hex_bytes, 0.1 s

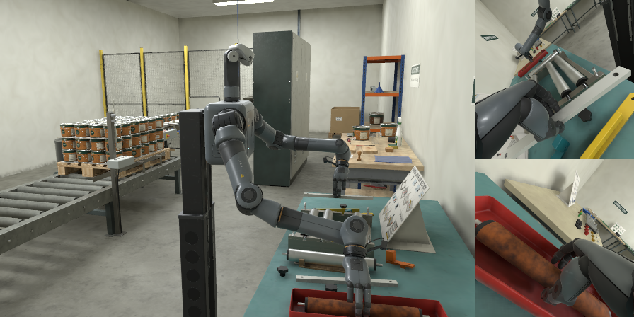R 340 628 1009, -2 100 -5, -20 -6 -98, 52, tips 17 12 124, 27 81 125, 6 81 124, -13 40 66. L 479 539 1845, -1 100 -5, 30 6 95, 17, tips 17 -28 124, 25 -62 125, 6 -61 124, -14 -43 56. Base. Camera 666, 0 19 98, 100 1 0

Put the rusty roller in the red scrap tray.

8028047B6800800800756800800800800800800800800800800800800800800800800800800FBF800800800800800800800800800800800800800800800
